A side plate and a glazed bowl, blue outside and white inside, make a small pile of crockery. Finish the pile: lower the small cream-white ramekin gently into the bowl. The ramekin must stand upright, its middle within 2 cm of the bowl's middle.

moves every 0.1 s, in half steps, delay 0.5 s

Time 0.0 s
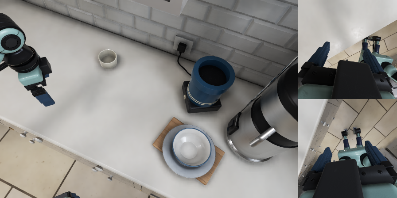C562 R466643240500600500536500407094e433618182 L428642330500600500536500407094e384620282

hold
L506506515503496497500
L518516536509490490500
L529530564514482483500
L540538583518476477500
L546544593521474474500
L547544600525472472500
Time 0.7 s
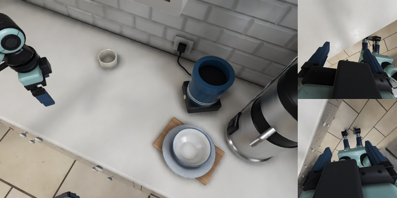C562 R466643240500600500536500407094e433618182 L428642330500600500536500407094e384620282

L547544600525472472500
L545546600525470472500
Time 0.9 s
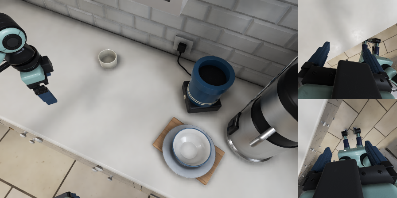C562 R466643240500600500536500407094e433618182 L430643333503600503539501408094e384620282

L547548600524470470500
L545550600527470471500
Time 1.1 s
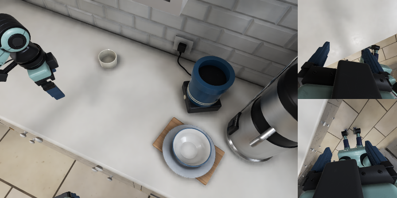C562 R466643240500600500536500407094e433618182 L433646339509599508545503411094e385621283

L544550599527472471500
L543550597527472471500
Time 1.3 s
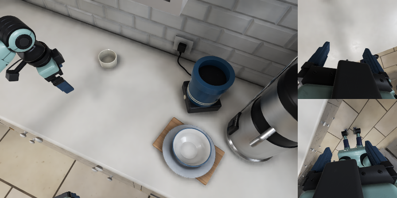C562 R466643240500600500536500407094e433618182 L437650347515598515552505415094e385622284

L543552597524472470500
L543554595524472470500
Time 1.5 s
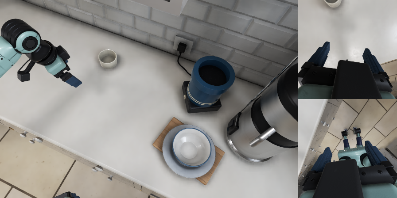C562 R466643240500600500536500407094e433618182 L441654355521595523559506420094e385622285

L542556593524472470500
L538556588525472472500
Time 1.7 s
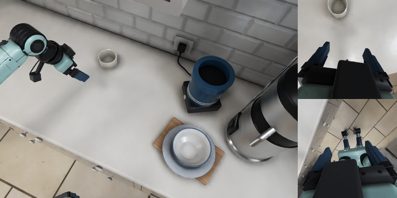C562 R466643240500600500536500407094e433618182 L444658363526591531566507425094e386623286

L533552577521476478500
L527546564515484485500
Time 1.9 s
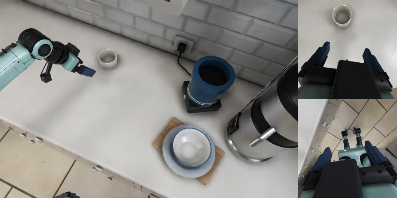C562 R466643240500600500536500407094e433618182 L448662371530587540572506431094e386624288

L519534544
L511520526
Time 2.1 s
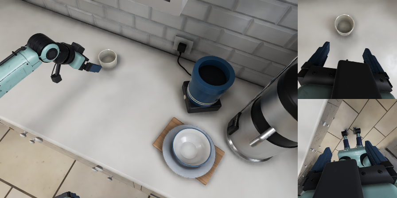C562 R466643240500600500536500407094e433618182 L451666378534581547578504437094e388626289

hold
hold
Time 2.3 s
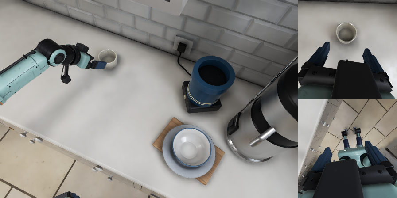C562 R466643240500600500536500407094e433618182 L454671385536575555583502444094e390629291

hold
L503502503
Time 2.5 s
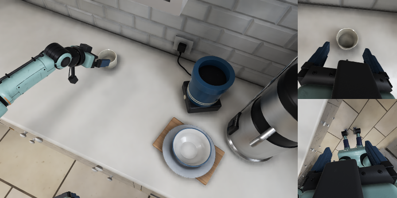C562 R466643240500600500536500407094e433618182 L457674390536572560585501448094e392631293

L511512515501500497500
L521524530503500497500
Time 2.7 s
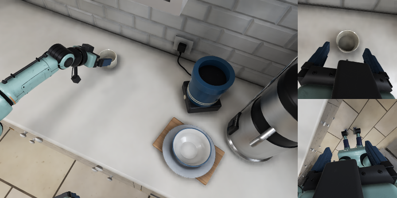C562 R466643240500600500536500407094e433618182 L457676392536571560586501448094e394633295

L527536538505500496500
L527540543505500496500
L523538538
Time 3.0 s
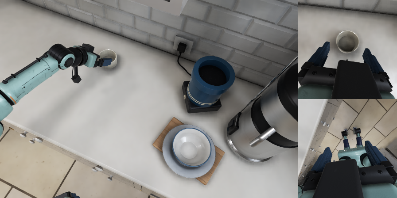C562 R466643240500600500536500407094e433618182 L457676393536571561586501448094e394634295

L518534532
L514528522
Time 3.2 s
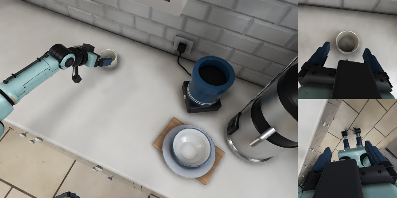C562 R466643240500600500536500407094e433618182 L458676393536571561586500448094e394635296

L510522518
hold
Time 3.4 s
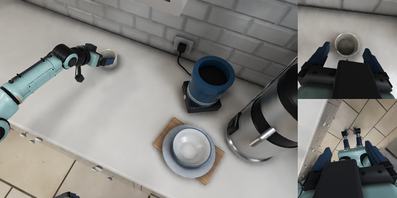C562 R466643240500600500536500407094e433618182 L460679396537570561586500448094e396638298

hold
hold
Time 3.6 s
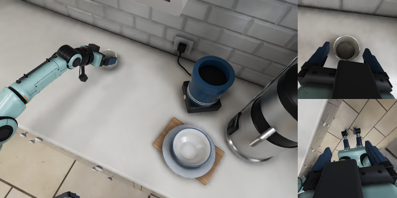C562 R466643240500600500536500407094e433618182 L462682399538569562586500448094e399643300

hold
hold
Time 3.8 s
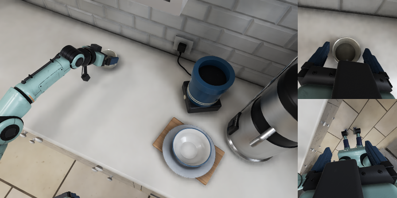C562 R466643240500600500536500407094e433618182 L463685401538568562586500448094e400646302

L500502500500500500476
hold
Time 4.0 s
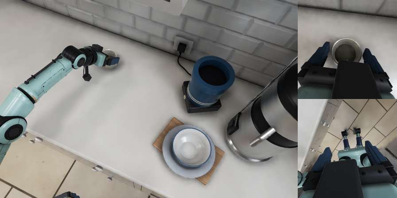C562 R466643240500600500536500407094e433618182 L464686403538568562586500448094e401648303

hold
hold
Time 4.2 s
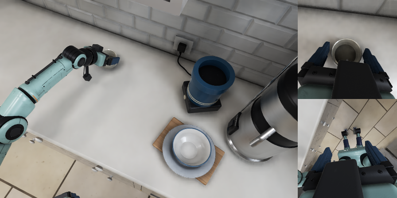C562 R466643240500600500536500407094e433618182 L464686403538568562586500448094e401649303

hold
hold
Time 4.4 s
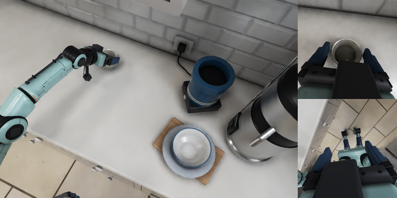C562 R466643240500600500536500407094e433618182 L464686403538568562586500448093e401649303

R500496500 L500496500
R500484500e500484500 L502484499e502482499
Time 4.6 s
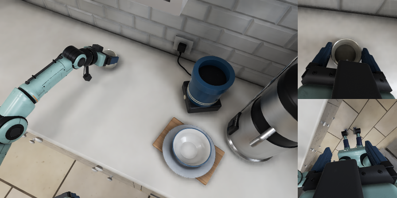C562 R466643240500600500536500407094e433618182 L464686403538568562586499448082e401649303

R501466502e502464499 L503466501e504460498
R503448501e503446497 L505442502e506438498
R504432500e504436500 L505428502e506426498
R504428500e504432500 L504424500e506418498
R503428501e507428495 L503426501e504412498
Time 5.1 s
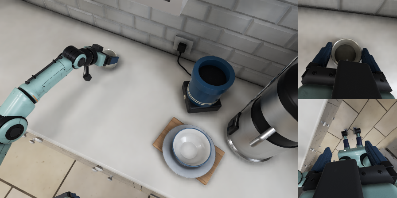C562 R466642240500600500536500407094e433618182 L464686403538568562586500448082e401649303

R501432502e507424491 L503430501501498497500e504406498
R503438501e509422485 L501434502e504404498
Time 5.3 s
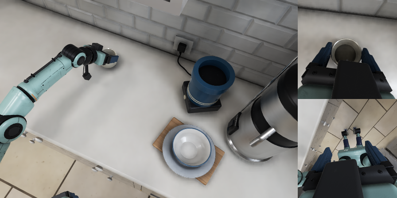C562 R466639240500600500536500407094e433617182 L464683403538568562586499448082e401647303

R502442499e509420481 L501440502e506402498
R500452500e511418474 L497450499500500500500e506402498
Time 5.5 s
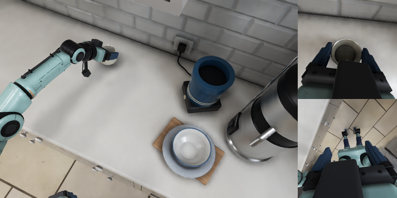C562 R466635240500600500536500407094e434612182 L465679403538568562586500448082e402641303

R497466499e512424471 L497468497499500503500e506408499
R496484500 L494488496e504438498
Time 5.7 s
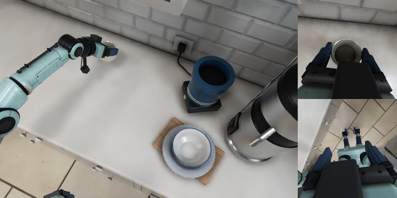C562 R466628240500600500536500407094e434606182 L465671403538568562586499448082e402634303

Le502468499
hold
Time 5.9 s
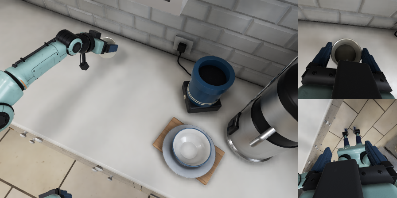C562 R466624240500600500536500407094e435600182 L465667403538568563586499449082e402627303

hold
hold
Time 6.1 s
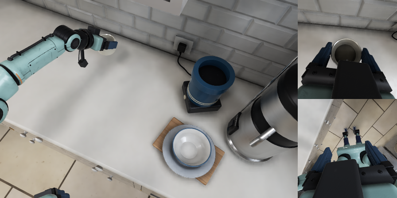C562 R466619240500600500536500407094e436593180 L465662403538567563586499449082e403619303

hold
R504500500 L517506484
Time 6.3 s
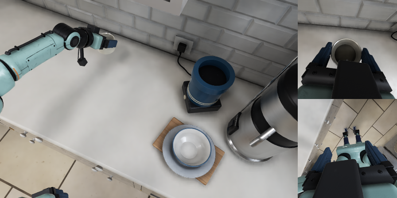C562 R466618240500600500536500407094e436588178 L465661403538568563586500449082e403612303

L532512462500502500500
L552516434500506500500
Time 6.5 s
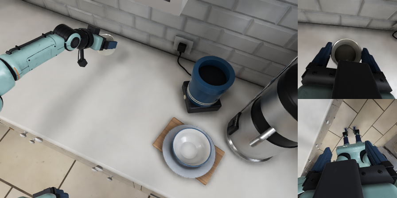C562 R466618240500600500536500407094e437587177 L464662403537568563586500449082e403611303

L571516411500510500500
L586512396500516500500
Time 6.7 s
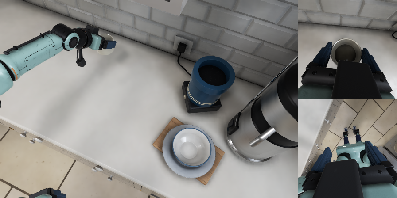C562 R465618240500600500536500407094e436587177 L464661403538568563586500449082e403611302

L594506388500522500500
L594496384500526500500
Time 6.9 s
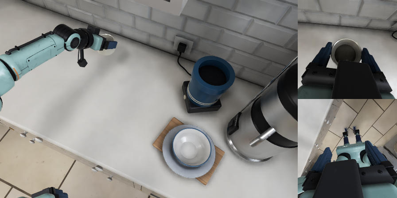C562 R466618240500600500536500407094e437587177 L465662402537568563586500449082e403611302

L593492382500528500500
L595490381500528500500
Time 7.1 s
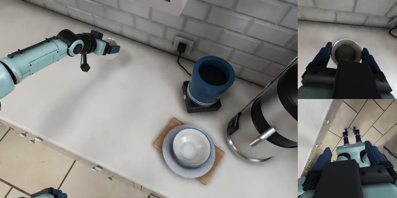C562 R466618240500600500536500407094e437587177 L469664396539568562585500448082e405609300

L598488382500528500500
L598490382500528500500
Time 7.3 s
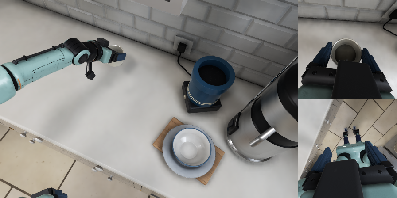C562 R466618240500600500536500407094e437587177 L476665388541568560583500444082e407607296

L595490381500528500500
L595490381500530500500
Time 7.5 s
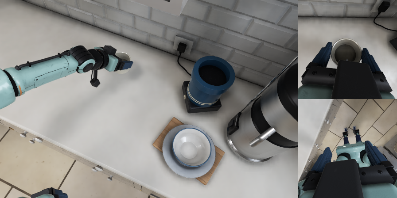C562 R466618240500600500536500407094e437587177 L484665379545568557578500438082e408604293

L595490381499530498500
L595490381499530498500
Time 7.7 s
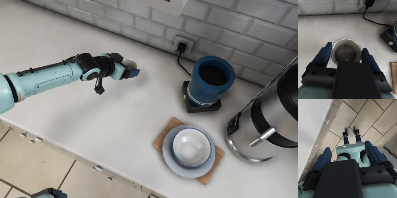C562 R466618240500600500536500407094e437587177 L491664369550568554573500432082e409602290

L595488381500528500500
L595490381500528500500
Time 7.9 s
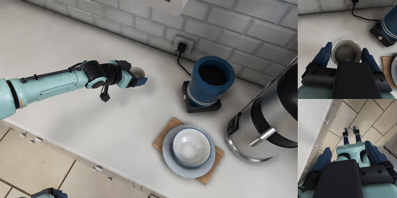C562 R466618240500600500536500407094e437587177 L499663360554568550568500427082e410601287

L595490381500528500500
L594494379500528500500
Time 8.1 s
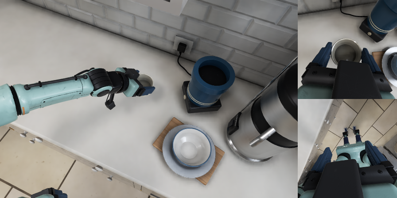C562 R466618240500600500536500407094e437587177 L507662350558568545562500421082e412601285

L593496382500528500500
L591502383499528498500
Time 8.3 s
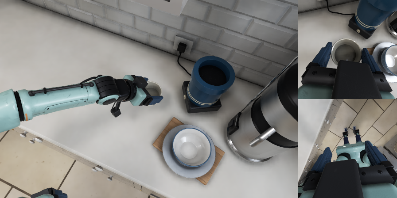C562 R466618240500600500536500407094e437587177 L514662341561568540555500417082e414601283

L588506386499526498500
L580512396499520498500
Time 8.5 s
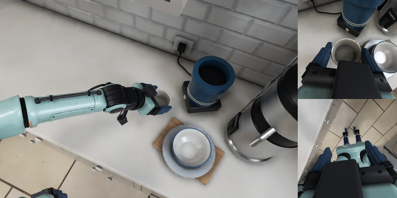C562 R466618240500600500536500407094e437587177 L522661331564568535548500413082e417601281

L569514412
L553514432
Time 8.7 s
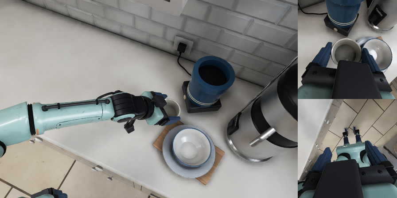C562 R466618240500600500536500407094e437587177 L529660321567568530541500409082e421603279

L540512450
L524508470
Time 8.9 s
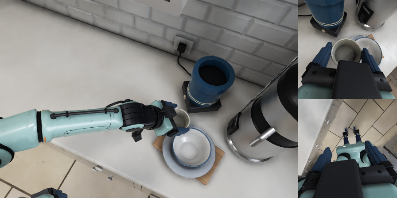C562 R466618240500600500536500407094e437587177 L537661312569568525534500406082e425605277

L512504486
hold
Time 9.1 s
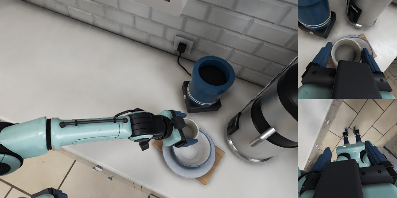C562 R466618240500600500536500407094e437587177 L543662304570568521529499404082e429608275

hold
hold
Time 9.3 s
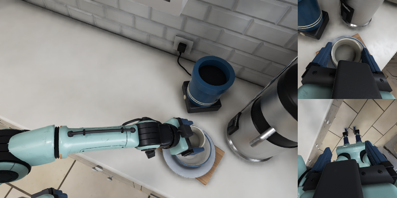C562 R466618240500600500536500407094e437587177 L547663298571568520528499404082e433610272

L500516500
L499532503
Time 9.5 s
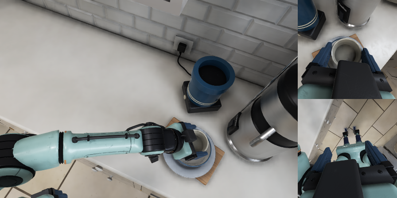C562 R466618240500600500536500407094e437587177 L549664296571568520528499404082e435612270

L499548503
L499550503
L498548501
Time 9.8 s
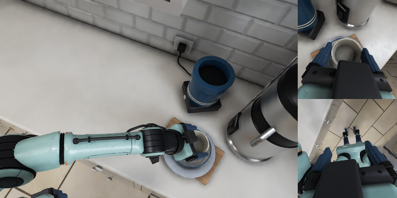C562 R466618240500600500536500407094e437587177 L550664295571568520528499404082e435612270

L498544501
L498538501
